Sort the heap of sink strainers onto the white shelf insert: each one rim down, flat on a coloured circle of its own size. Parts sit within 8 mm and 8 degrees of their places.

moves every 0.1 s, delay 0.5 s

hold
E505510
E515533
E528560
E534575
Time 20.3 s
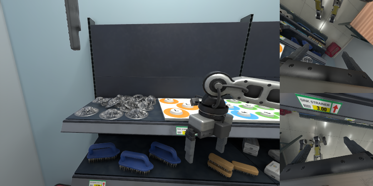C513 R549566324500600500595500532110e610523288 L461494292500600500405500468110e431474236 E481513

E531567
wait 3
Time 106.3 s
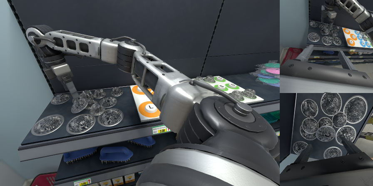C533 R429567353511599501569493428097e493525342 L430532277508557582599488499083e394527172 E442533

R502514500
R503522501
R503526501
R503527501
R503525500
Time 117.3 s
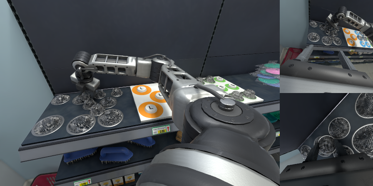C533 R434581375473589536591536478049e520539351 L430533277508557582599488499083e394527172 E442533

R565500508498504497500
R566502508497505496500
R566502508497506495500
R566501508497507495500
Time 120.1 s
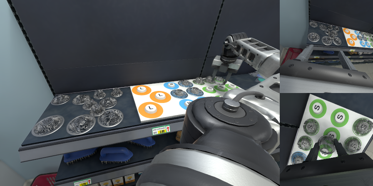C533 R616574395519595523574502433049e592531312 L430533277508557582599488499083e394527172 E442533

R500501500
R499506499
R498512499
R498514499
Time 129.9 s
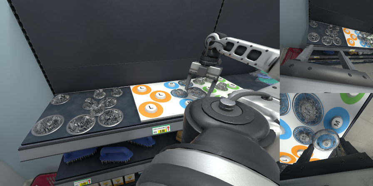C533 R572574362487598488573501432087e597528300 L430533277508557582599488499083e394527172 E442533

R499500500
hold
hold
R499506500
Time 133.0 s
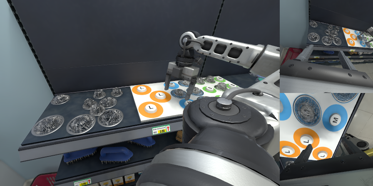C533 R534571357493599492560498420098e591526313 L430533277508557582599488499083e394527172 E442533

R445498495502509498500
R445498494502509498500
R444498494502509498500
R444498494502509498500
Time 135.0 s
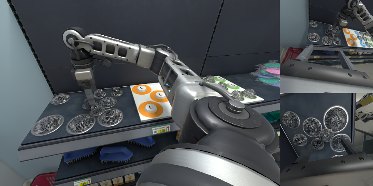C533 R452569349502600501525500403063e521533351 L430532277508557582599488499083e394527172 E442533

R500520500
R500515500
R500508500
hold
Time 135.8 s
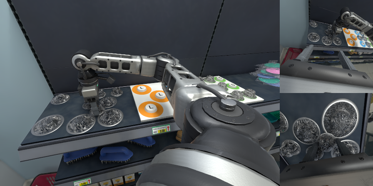C533 R453586349502600501525500403063e524539351 L430533277508557582599488499083e394527172 E442533

R500500500
hold
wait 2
R502485501
R507470502
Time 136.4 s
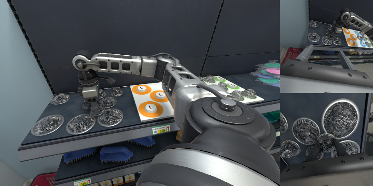C533 R453586350501600501525501403049e524539351 L430533277508557582599488499083e394527172 E442533

R523466506
R539473511
R550483515
R554492516
R555498516
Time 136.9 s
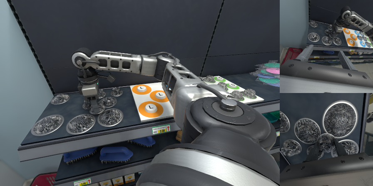C533 R454580350501600501525501403049e525537351 L430533277508557582599488499083e394527172 E442533

R555500516
R555500515
R554500515500501500500
R554500516
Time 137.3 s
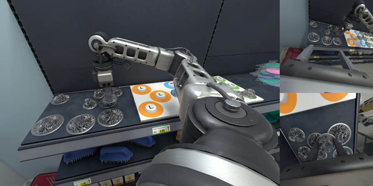C533 R473572355501600501525501403049e543535349 L430533277508557582599488499083e394527172 E442533

R555500516
R555500516
R554500516500501500500
R554500516e526501475
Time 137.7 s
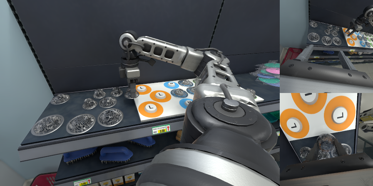C533 R497571362501600501524501403049e564534341 L430533277508557582599488499083e394527172 E442533

R555500516
R555500516
R555501516500501500500
R554500516e512490482
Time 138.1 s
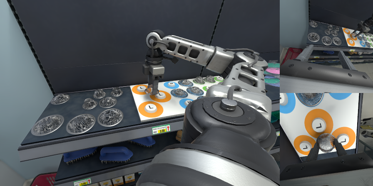C533 R521571368500600501524501403049e579532329 L430533277508557582599488499083e394527172 E442533

R554500516
R555499516
R555500516
R554501516
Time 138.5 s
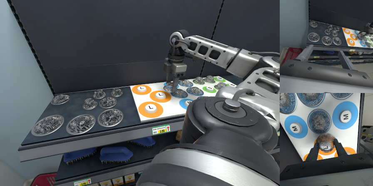C533 R544572375500600501523501403049e588532319 L430533277508557582599488499083e394527172 E442533

R554501516500501500500e499501501
R554503516e496501506
R553506515e493500512
R543513513e492503513
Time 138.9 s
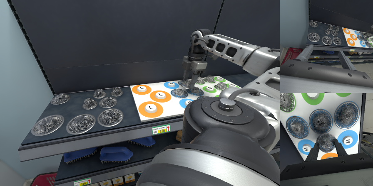C533 R568572382499600500522501403049e591529314 L430533277508557582599488499083e394527172 E442533

R531517510
R516512506
R505504502
hold
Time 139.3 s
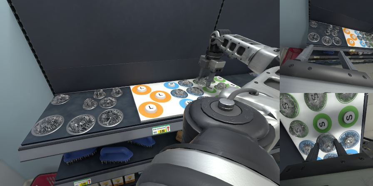C533 R591573388499600500521500402049e589528317 L430533277508557582599488499083e394527172 E442533

hold
R499507500
R498513499
R499513499
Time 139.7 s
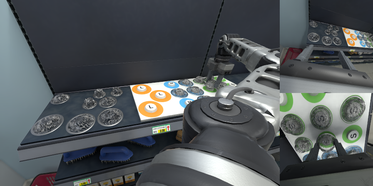C533 R600577390499600500521501402049e587529319 L429532277508557582599488499083e394526172 E442533

R499511500
R499507500
hold
hold
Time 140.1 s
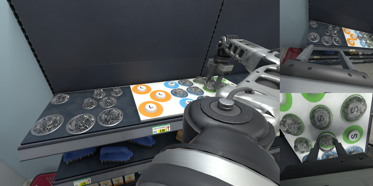C533 R599580390500600500521500402049e588530319 L430532277508557582599488499083e394526172 E442533

hold
R500500500500500500510
R500500500500500500509
hold
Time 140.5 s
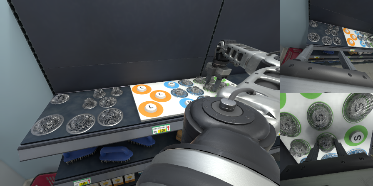C533 R599583390499600500521501402049e588531319 L430532277508557582599488499083e394527172 E442533

hold
R498492500
R494479499
R481474496500499499500
R463478491501498499500e507498491
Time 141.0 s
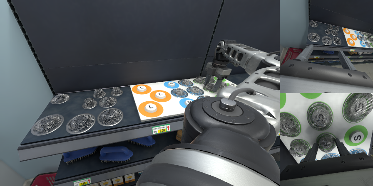C533 R599583390499600500521501402058e588531319 L430532277508557582599488499083e394527172 E442533

R451485489502495500500e508501489
R447492489502492500500
R445498488502489499500
R444500489503486499500
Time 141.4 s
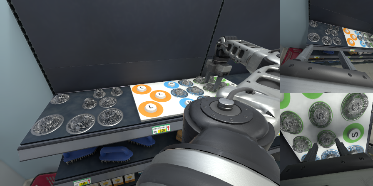C533 R595576390500600501522501402058e588528318 L430532277508557582599488499083e394526172 E442533

R445499489504485498500
R445499489504485498500e496504507
R445500489503485498500
R445500489503485498500
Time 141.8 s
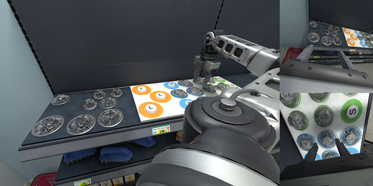C533 R573573385501600504533503406058e591529314 L430533277508557582599488499083e394527172 E442533

R445499489503485498500
R445499489504484497500
R445500489504484497500
R445500489503485497500
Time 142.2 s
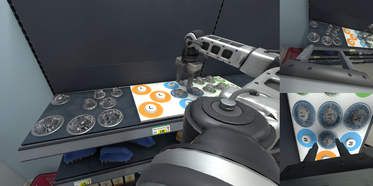C533 R550572380503599510553507415058e589530317 L430533277508557582599488499083e394527172 E442533

R446499489503485496500
R445499488503485496500
R445499489503485496500
R445499489503485496500
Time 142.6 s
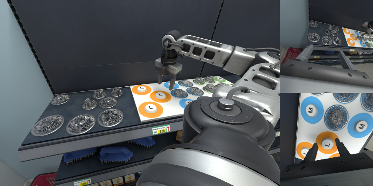C533 R526572376505598517571508430058e582530326 L430533277508557582599488499083e394527172 E442533

R446499489503486496500
R446499489503486495500e448508522
R445499489503488496500e445504518
R445499488502490497500
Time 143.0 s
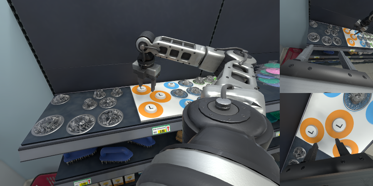C533 R503572371507597522585506448058e567533339 L430533277508557582599488499083e394527172 E442533

R449499489501493498500
R456500490501496499500e456495504
R469500493e471491501
R486499497e488493500 Le500500499
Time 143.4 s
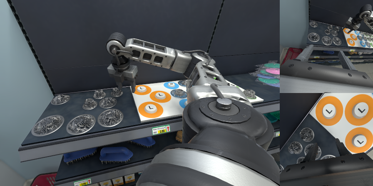C533 R479571367508596528594502467058e545536349 L430533277508557582599488499083e394527172 E442533

hold
R501500500500500500500
hold
R501504501500500500540
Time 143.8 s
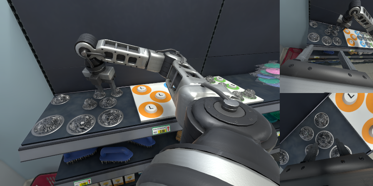C533 R461571363509595530596500473058e526535351 L430534277508557582599488499083e394527172 E442533

R502512504500500500540
R503519507500500500531
R503523507
R502524507
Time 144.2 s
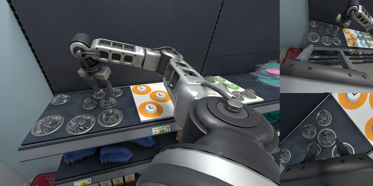C533 R460571362509595530596500473058e525534351 L430533277508557582599488499083e394527172 E442533

R502524507
R502521507
R502517506
R501512504
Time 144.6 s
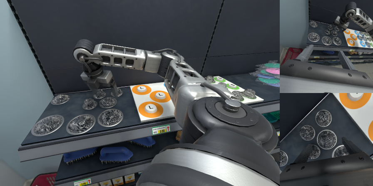C533 R461578365509595530596500473100e527536351 L430533277508557582599488499083e394527172 E442533

hold
hold
hold
R500503501500500500480
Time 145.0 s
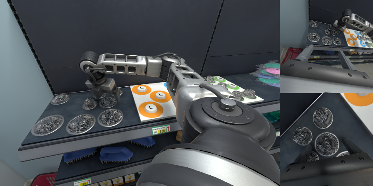C533 R462587368509595530596500473100e529539351 L430533277508557582599488499083e394527172 E442533

hold
hold
hold
hold
R500503500500500500492
